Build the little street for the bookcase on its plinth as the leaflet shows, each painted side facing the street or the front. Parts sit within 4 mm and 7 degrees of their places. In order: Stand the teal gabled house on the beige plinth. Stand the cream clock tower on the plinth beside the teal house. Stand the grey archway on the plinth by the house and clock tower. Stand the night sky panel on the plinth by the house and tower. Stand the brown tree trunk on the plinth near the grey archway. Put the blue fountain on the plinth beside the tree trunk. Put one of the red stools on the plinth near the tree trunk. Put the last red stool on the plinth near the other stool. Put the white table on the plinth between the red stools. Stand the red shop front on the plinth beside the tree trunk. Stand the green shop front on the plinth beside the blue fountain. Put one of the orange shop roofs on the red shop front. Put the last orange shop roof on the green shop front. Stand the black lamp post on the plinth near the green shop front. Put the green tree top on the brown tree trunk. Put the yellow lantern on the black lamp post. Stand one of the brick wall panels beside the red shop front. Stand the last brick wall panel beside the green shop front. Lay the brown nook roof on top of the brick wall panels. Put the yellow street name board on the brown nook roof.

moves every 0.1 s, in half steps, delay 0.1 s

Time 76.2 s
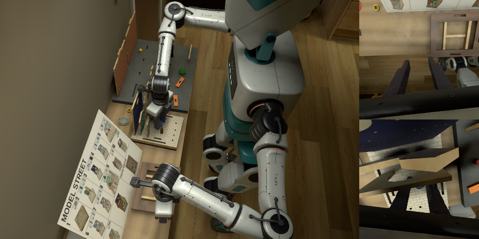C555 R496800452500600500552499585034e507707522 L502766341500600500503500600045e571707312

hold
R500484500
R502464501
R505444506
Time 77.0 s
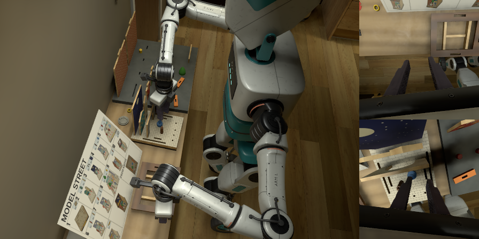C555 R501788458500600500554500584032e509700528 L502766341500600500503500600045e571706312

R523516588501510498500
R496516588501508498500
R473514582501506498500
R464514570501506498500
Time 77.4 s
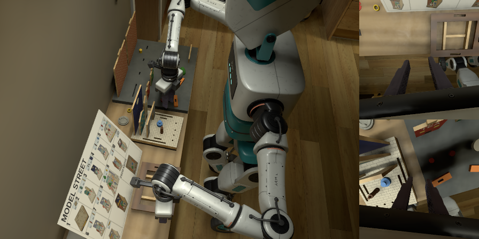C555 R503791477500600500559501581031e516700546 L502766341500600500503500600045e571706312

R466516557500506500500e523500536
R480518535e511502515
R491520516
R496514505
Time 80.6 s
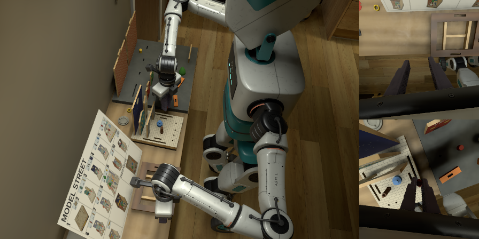C555 R503788464500600501564499577013e512699538 L502766341500600500503500600045e571706312

R525498404498504499500
R523498403
R522500408497502500500
R519510422497502500500
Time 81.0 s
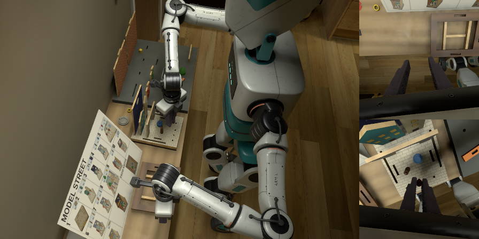C555 R508788443501600501566499575013e507700518 L502766341500600500503500600045e571706312

R515522442499502502500
R508528469
R501526488
R501516498
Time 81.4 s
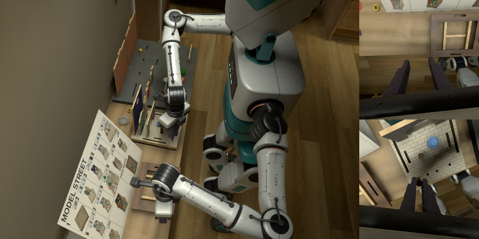C555 R510792433500600501567499574013e507704505 L502766341500600500503500600045e571706312

hold
hold
hold
R498502499
R497506500e500498500
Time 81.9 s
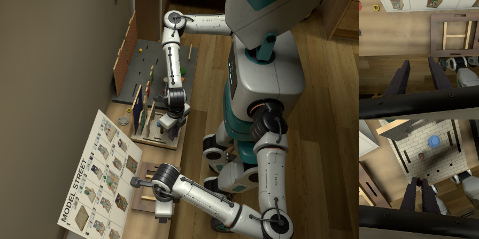C555 R510794433500600500567500574013e507705505 L502766341500600500503500600045e571706312

R499508502498500499500e500498500
R500510500
R500510500
R500510500
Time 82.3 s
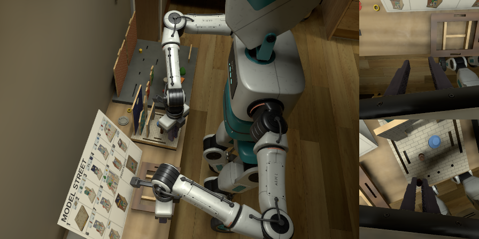C555 R510796433501600500567500574013e507705505 L502766341500600500503500600045e571706312

R500510500
R500510500
R500510500
R500510500
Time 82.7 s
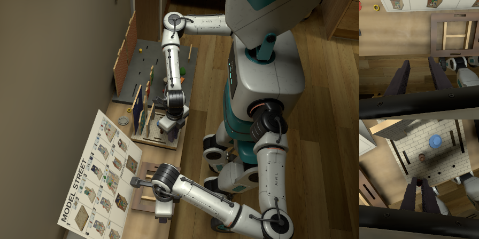C555 R510798433501600499567500574013e507706504 L502766341500600500503500600045e571706312

R500510500
R500510500
R500508500
hold
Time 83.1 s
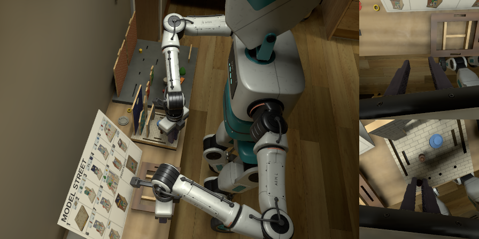C555 R510800433501600500567500574013e507708504 L502766341500600500503500600045e571706312

hold
R500502500
R500500500500500500510
hold
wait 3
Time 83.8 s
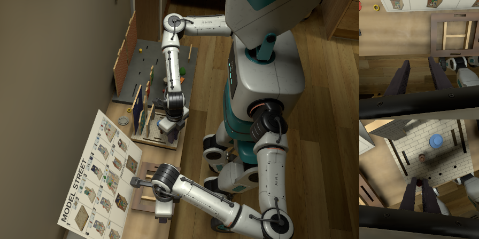C555 R510800433501600500567500574022e507708504 L502766341500600500503500600045e571706312

hold
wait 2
R500482500
R501466506
R507468535500502500500
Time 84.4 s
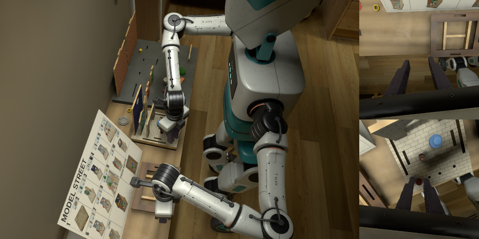C555 R510797433500600499567500574023e507707504 L502766341500600500503500600045e571706312

R514478567500504500504
R516488588500504500500e504476577
R517496596501504498506
R511500597501504498500
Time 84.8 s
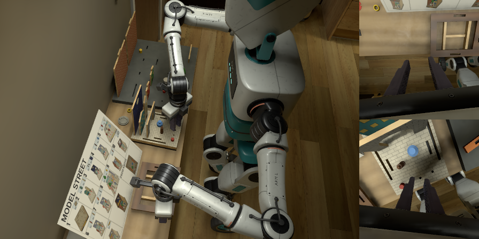C555 R513793448500600499569501573023e507702517 L502766341500600500503500600045e571706312

R503502598501504498500
R491500597502504501500
R481500598502504501500e536488590
R469500594501504498500e540488581
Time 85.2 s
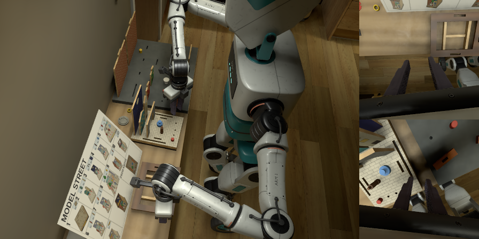C555 R513793469500600499571501571029e512700538 L502766341500600500503500600045e571706312

R463500592501506498500
R460500590
R458500586502504501500
R462502576503504500500
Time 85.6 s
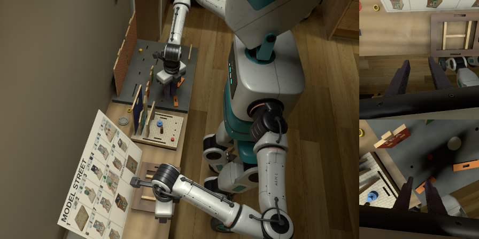C555 R505793489500600499573501568029e523699556 L502766341500600500503500600045e571706312

R469504564503504500500
R479512539
R489518519
R495514506
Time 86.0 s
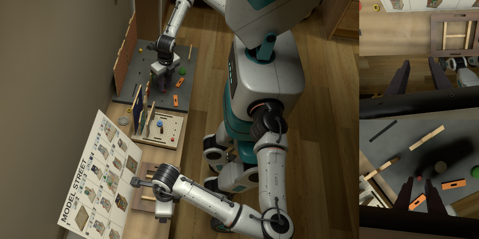C555 R500795501500600500575500567029e530700564 L502766341500600500503500600045e571706312

hold
hold
R501500498
R501502498
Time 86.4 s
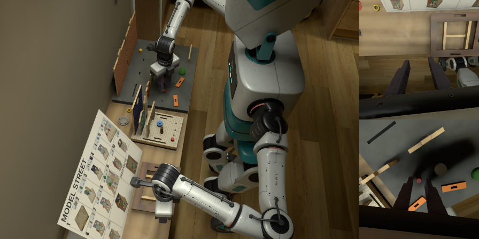C555 R500796501500600500575500567029e530701565 L502766341500600500503500600045e571706312

R501512498e495498494
R501524498
R498526499
R500522500
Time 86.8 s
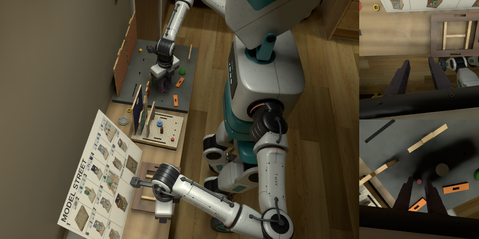C555 R500799501500600500575500567029e529701564 L502766341500600500503500600045e571706312

R500514500
hold
hold
R500500500500500500478
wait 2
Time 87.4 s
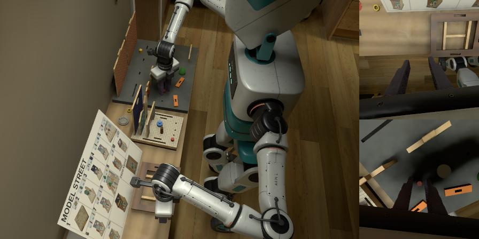C555 R500802501500600500575500567029e528703563 L502766341500600500503500600045e571706312

hold
hold
hold
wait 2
R500488500
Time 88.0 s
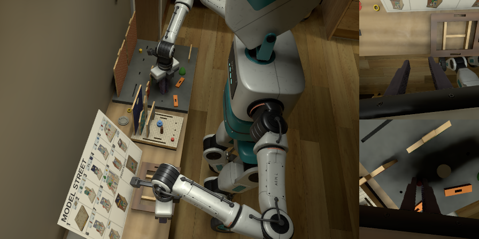C555 R500802501500600500575500567012e528703563 L502766341500600500503500600045e571706312

R500474500
R500466500
R502462497
R506458477
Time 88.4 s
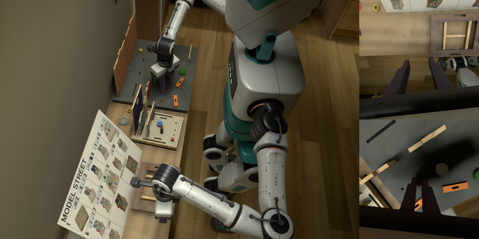C555 R500796501500600500575500566012e529701564 L502766341500600500503500600045e571706312

R513458455500502500500
R519474430e462480453
R523494413500502500500e451488435
R523504406500504500500e448498425
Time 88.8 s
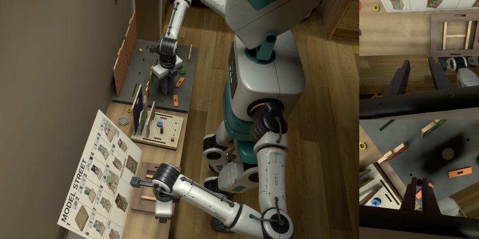C555 R503789489500600500575500566012e525697559 L502766341500600500503500600045e571706312

R525504404e453502422
R525504404498502499500
R523502406497502500500
R523502406497504500500
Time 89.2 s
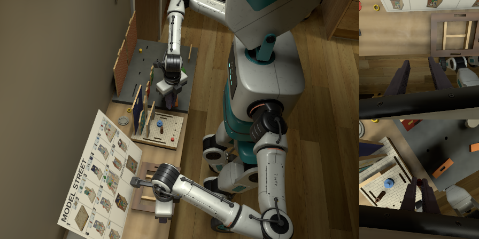C555 R508790468500600501577500564012e514697541 L502766341500600500503500600045e571707312

R524504409
R523506420
R517506436498502499500e489504433
R509512460e494504456
